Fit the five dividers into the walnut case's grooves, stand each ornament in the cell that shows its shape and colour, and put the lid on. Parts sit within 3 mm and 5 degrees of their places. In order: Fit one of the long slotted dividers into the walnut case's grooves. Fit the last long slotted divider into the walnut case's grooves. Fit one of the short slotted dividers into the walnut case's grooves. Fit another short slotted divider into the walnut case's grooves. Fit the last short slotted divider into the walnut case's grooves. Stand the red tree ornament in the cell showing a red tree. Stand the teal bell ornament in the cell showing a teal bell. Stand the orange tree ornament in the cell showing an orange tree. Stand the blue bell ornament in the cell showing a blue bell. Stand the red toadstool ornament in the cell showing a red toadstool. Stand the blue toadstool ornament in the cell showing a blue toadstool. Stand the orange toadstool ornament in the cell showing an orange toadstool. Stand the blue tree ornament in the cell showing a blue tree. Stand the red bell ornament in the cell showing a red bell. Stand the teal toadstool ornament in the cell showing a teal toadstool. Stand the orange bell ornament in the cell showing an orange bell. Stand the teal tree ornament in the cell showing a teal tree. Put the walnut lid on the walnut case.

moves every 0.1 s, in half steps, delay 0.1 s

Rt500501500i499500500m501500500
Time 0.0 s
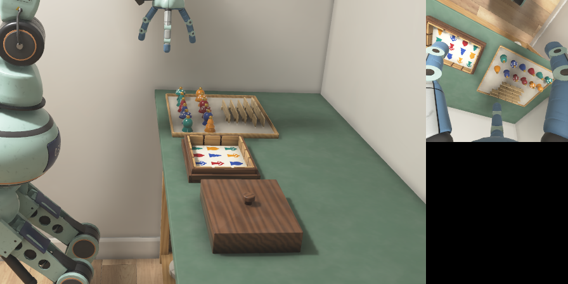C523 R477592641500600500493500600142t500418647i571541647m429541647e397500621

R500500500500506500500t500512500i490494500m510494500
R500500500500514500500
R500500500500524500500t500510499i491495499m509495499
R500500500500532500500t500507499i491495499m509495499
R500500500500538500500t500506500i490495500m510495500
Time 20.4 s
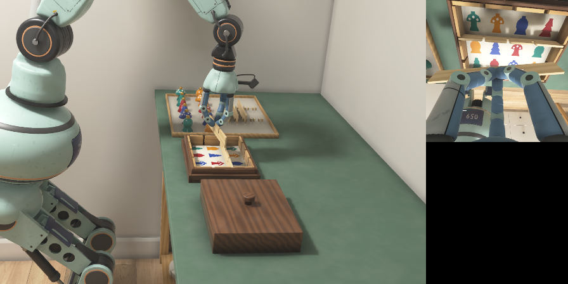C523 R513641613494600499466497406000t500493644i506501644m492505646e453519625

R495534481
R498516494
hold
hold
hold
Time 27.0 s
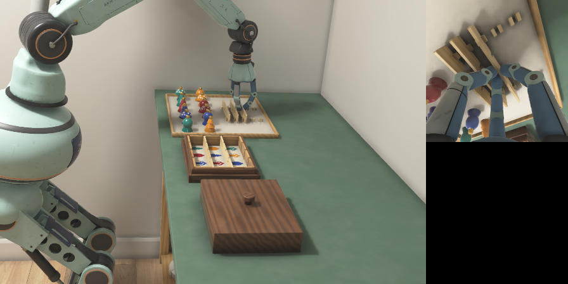C523 R536658705506600501561497420003t500492647i512507647m493504648e469548667

Rt500522484i470482477m528484475
Rt500524483i468482473m530483472
R500496500
R500478500i469482474
R499456498
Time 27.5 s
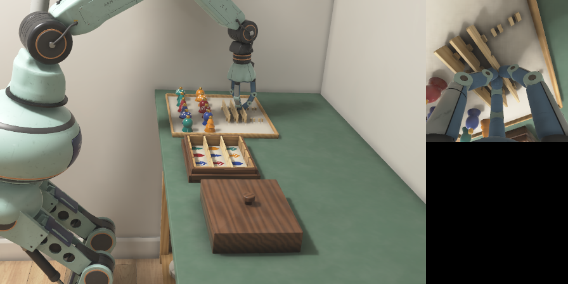C523 R536657705506600501561497420000t500494645i509505646m495503646e469548667

R499432488
R496420475500498500500
R492434445500490500500
R486460414500478500500
R483482398500464500500
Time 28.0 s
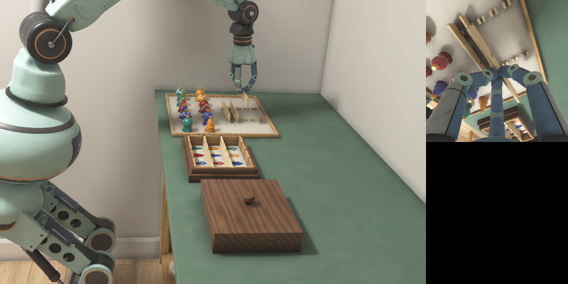C523 R534641696507600501565496424000t500494645i509505646m495503646e464537661

R481494392500452503500
R482500390500446503500
R483500391498446501500
R481500392498446501500
R480500391498444501500
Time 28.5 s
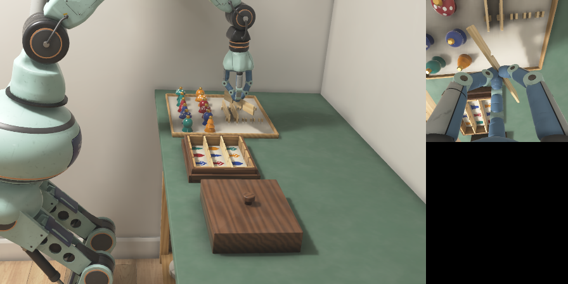C523 R530639667505600504592497460000t500494645i509505646m495503646e459526646

R484500393498444501500
R483500391498444501500
R481500392498444501500
R482500390498444501500
R482500394498446501500
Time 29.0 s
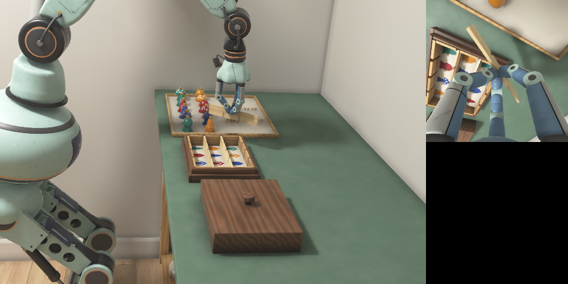C523 R525639641503600506600497506000t500494645i509505646m495503646e456521634

R482500394497446500500
R483500391497446500500
R481502392498450501500
R484510396500464500500
R486520404500480500500
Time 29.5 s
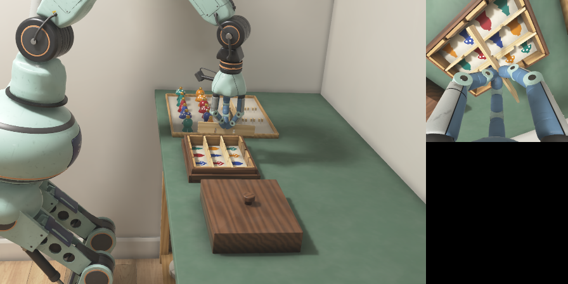C523 R519640608500600506583497556000t500494645i509505646m495503646e455521623

R488534430497490500500
R493540462
R497528487
hold
hold
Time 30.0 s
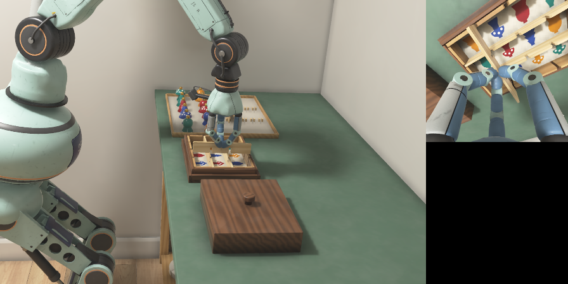C523 R517647595500600505579497561000t500494645i509505646m495503646e459525616

hold
R500508500499500498500
R500516500496500495500
R498520501
R500520500
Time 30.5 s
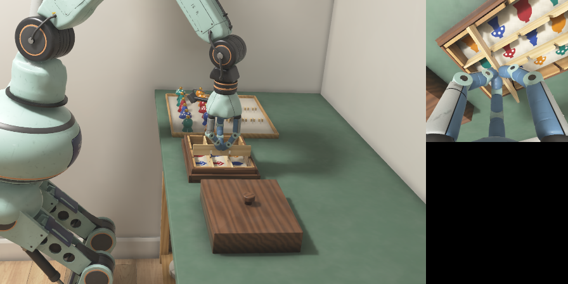C523 R517649596502600503579497561000t500494645i509505646m495503646e459525616

R500528500
R500532500
R500532500
R500526500
R500514500
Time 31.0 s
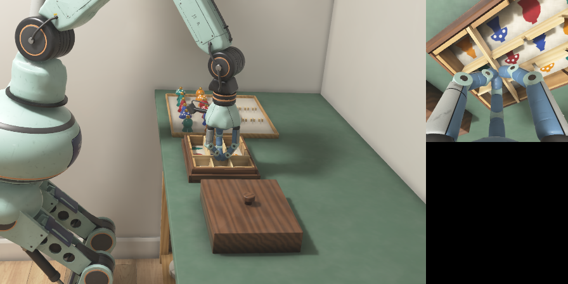C523 R517657596502600503579497561000t500494645i509505646m495503646e462529615

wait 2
R500500500t500518488i476486482m523487481
Rt500506497i491495495m509495495
R500498500t500499500i501500500m499500500
Rt500497500i502501500m497502500
R500496500t500496499i503502499m496503499
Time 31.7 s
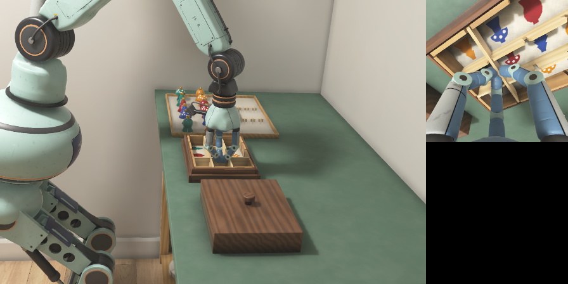C523 R517657596502600503579497561001t500493646i511506647m494503646e463529615

R500490500t500493500i505503500m494504500
R500470500t500492501i505503500m494504501
R501452504t500495501i502501501
R504444530500502500500i499500500
R506448559500508500500i498499500m499501500
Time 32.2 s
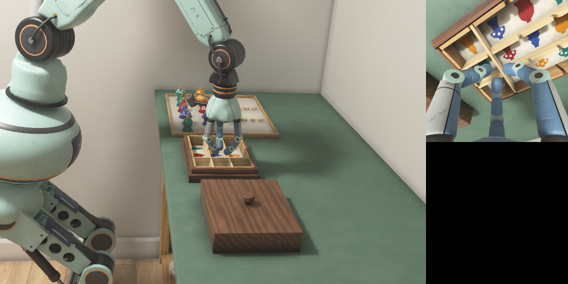C523 R518650597502600503579496561018t500483646i516509647m486508647e460526616

R510466587501522502500
R512484603501538502500
R513496610501550502500
R511500611501556502500
R511500611503556500500
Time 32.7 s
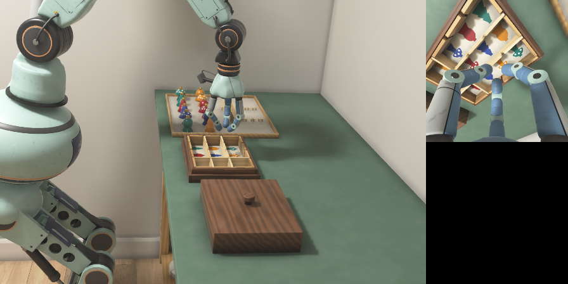C523 R520644622502600503594497533017t500483646i514508646m486508647e456521626

R513500610503556500500
R513500610503558500500
R513500610502558499500
R513500610502558499500
R512500613503558498500
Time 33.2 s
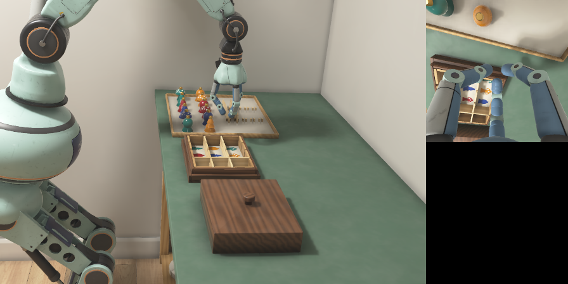C523 R523644649503600502599497486017t500483646i514508646m486508647e457523638

R512500613503558498500
R513500610503558498500
R513500610504556499500
R513502610502554499500
R512508608502544499500
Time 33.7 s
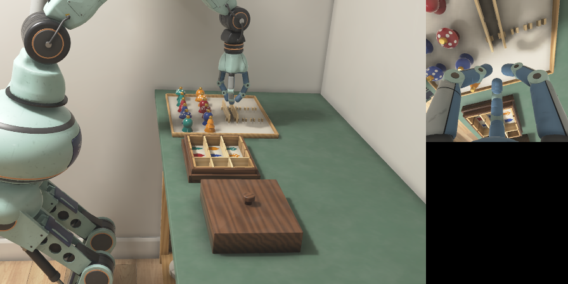C523 R527643682506600502575497434017t500483646i514508646m486508647e460528651

R511514601502530499500
R509524572502514499500
R505532545
R502524522
R502508506502500499500
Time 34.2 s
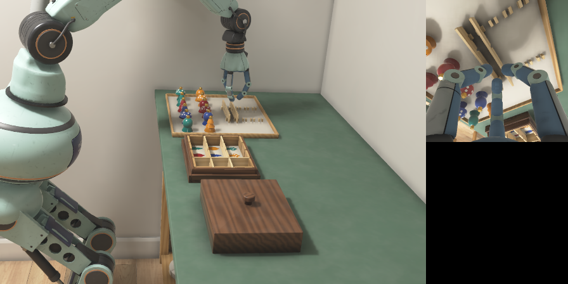C523 R529649702506600500561496421017t500483646i514508646m486508647e464538663

hold
R499500498
R499504498
R500520497
R500538497
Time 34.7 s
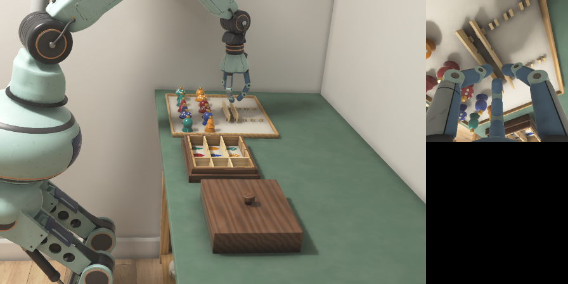C523 R529650702507600501561497421017t500483646i514508646m486508647e464538664

R500540500
R500530500
R500516500
hold
hold
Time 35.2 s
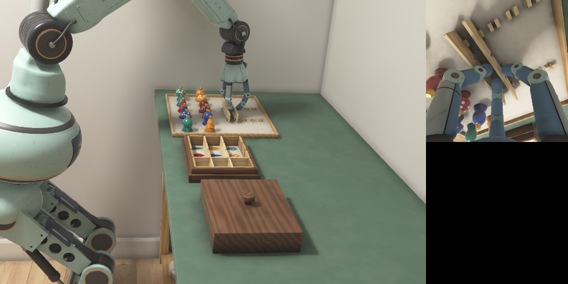C523 R530658702507600501561497421017t500483646i514508646m486508647e467542665

Rt500505500i496498500m504497500
hold
Rt500505500i496498500m505497500
Rt500505500i496497500m505497500
Rt500505500i496497500m505498500
Rt500499500i500500499m505497500
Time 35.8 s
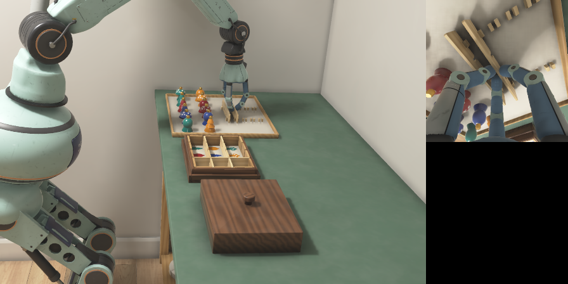C523 R530658702507600501561497421006t500490647i511506647m491505647e467542665

Rt500505497i492496495m507497496
Rt500514491i480488486m518490487
Rt500523485i470483477m527485476
Rt500524484i468482473m529484473
R500498500i469482474
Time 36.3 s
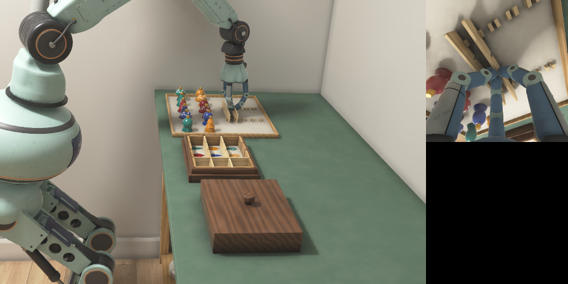C523 R530658702507600501561497421000t500493645i509505646m495502645e467542665

R500482500
R499460498
R498434491
R497422480500502500500
R493434452500512500500
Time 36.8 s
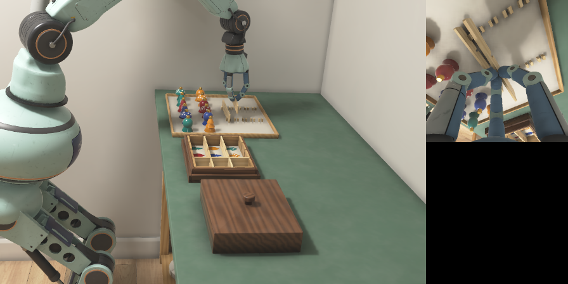C523 R529647701507600501561497421000t500493645i509505646m495502645e464538663

R489456425500524503500
R487478406500540503500
R485492400500554500500
R482498397498562501500
R483500398498564501500
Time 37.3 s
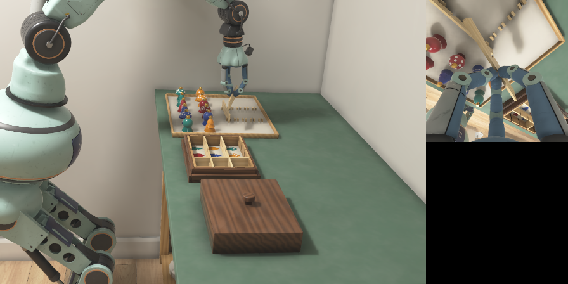C523 R526639679507600499530497405000t500493645i509505646m495502645e458526652

R485502397498564501500
R485500397498562501500
R485498397498564501500
R483500398498562501500
R483500398498562501500
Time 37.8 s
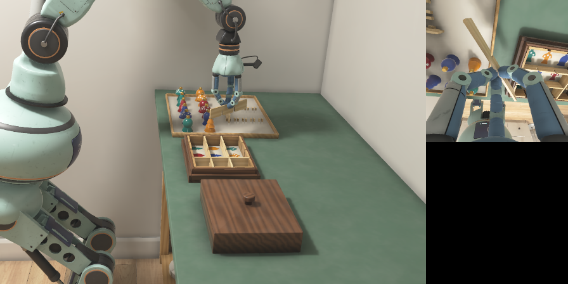C523 R521639650504600496471498404000t500493645i509505646m494502645e454520641

R483500398498562501500
R486500399499560498500
R485502397499556498500
R486512404498540501500
R487524413498524501500
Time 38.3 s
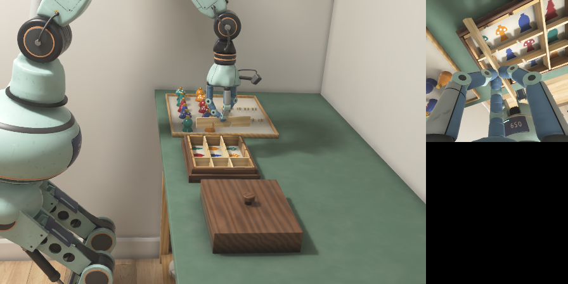C523 R517639622502600495425498434000t500493645i509505646m494502645e452518631

R492536438
R495538468
R497526487
hold
hold
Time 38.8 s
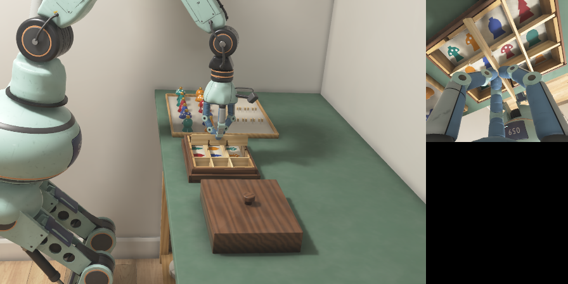C523 R515647611501600494421497439000t500493645i509505646m494502645e456521625

hold
R500508500501496502500
R500516500505494503500
R500520500504494502500
R500520500
R500526500500500500500
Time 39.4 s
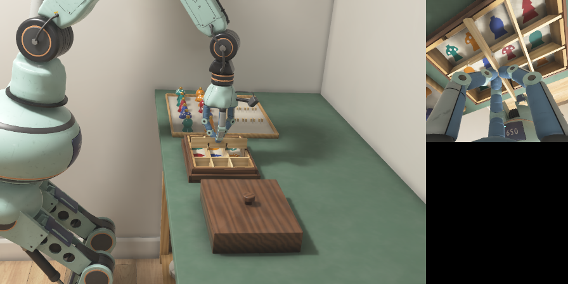C523 R515650611500600496423498436000t500493645i509505646m494502645e458523624

R500532500
R500532500
R500524500
R500512500
R500504500
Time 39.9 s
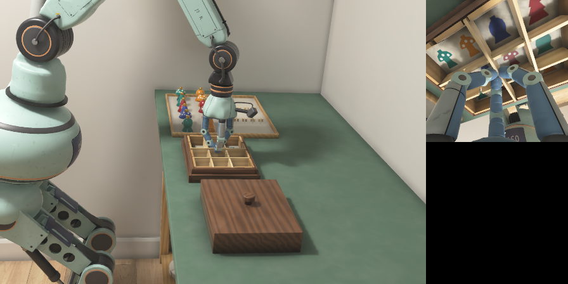C523 R515657611500600496423498436000t500493645i509505646m494502645e462527624

hold
hold
Rt500512493i483490489m516492489
R500498500t500501500i499500500m501500500
Rt500498500i502501500m498501500
R500498500t500496500i503502500m497502500
